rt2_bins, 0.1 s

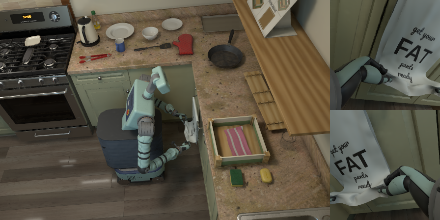R 443 -75 478, 23 90 -36, 97 -24 1, 0, tips 13 34 105, 18 41 105, 4 40 106. L 444 119 478, 24 -90 -36, -97 -25 -1, 0, tips 14 -35 105, 19 -44 106, 5 -40 105. Base. Camera 325 -1389 2421, -2 65 -76, 100 -5 -7

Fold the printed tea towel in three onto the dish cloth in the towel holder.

0 128 128 135 128 128 128 254 128 128 128 128 128 128 128 128 128 128 128 135 128 128 128 255 128 128 128 128 128 128 128 128 128 128 128 128
